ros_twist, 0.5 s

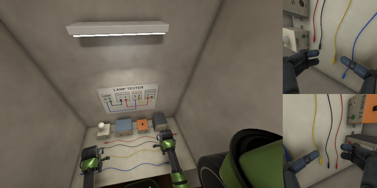R 379 -240 977, 43 -1 -90, 90 0 43, 48, tips 0 -33 129, 12 32 131, -12 32 131. L 377 240 978, 43 1 -90, -90 0 -43, 48, tips 0 33 130, 12 -32 131, -12 -32 131. Base. Camera 115 -17 1843, 71 -16 -68, -22 -98 0

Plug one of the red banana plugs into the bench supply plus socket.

right_twist: {linear: {x: -0.001, y: 0.000, z: 0.000}, angular: {x: 0.00, y: 0.00, z: 0.00}}
right_gripper: {position: 0.048}
right_thumb: {thumb_x: 0.000, thumb_y: 0.000, thumb_z: 0.000}
right_index: {index_x: 0.000, index_y: 0.000, index_z: 0.000}
right_middle: {middle_x: 0.000, middle_y: 0.000, middle_z: 0.000}
left_twist: {linear: {x: -0.001, y: 0.000, z: 0.000}, angular: {x: 0.00, y: 0.00, z: 0.00}}
left_gripper: {position: 0.048}
left_thumb: {thumb_x: 0.000, thumb_y: 0.000, thumb_z: 0.000}
left_index: {index_x: 0.000, index_y: 0.000, index_z: 0.000}
left_middle: {middle_x: 0.000, middle_y: 0.000, middle_z: 0.000}
cmd_vel: {linear: {x: 0.098, y: 0.009}, angular: {z: -0.130}}
